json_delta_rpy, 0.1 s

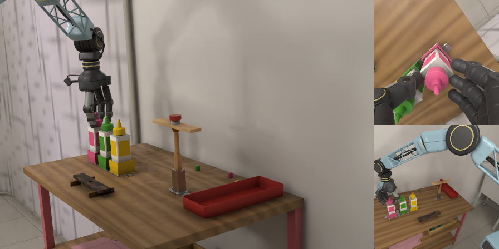R 678 598 157, 1 -1 -100, 60 80 0, 44, tips 0 -35 175, 30 32 178, 0 32 178, -30 33 178. Camera 165 -1229 516, 42 88 -21, 90 -44 -5

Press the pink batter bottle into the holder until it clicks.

{"arm": {"position": {"x": -0.4, "y": 0.6, "z": -3.1}}}
